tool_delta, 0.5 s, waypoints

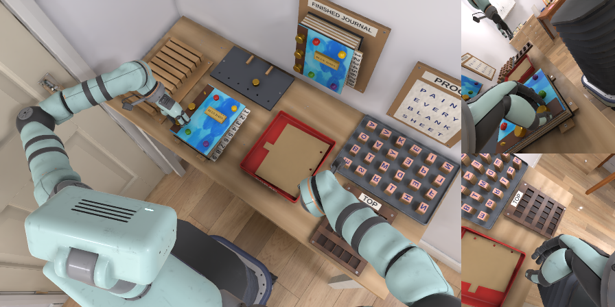R 73 867 228, -38 71 59, 39 71 -59, 20, tips 13 23 104, 20 56 105, 5 56 105. L -283 968 495, 0 100 0, -88 0 48, 15, tips 20 -26 104, 20 -54 105, 5 -53 105. Base. Camera 1029, -12 92 36, 99 12 0

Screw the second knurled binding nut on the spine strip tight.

R501500500500500500501t500499500i500500500m500501500 L499498500500501572501t500501500i500498500m500499500 B500500500
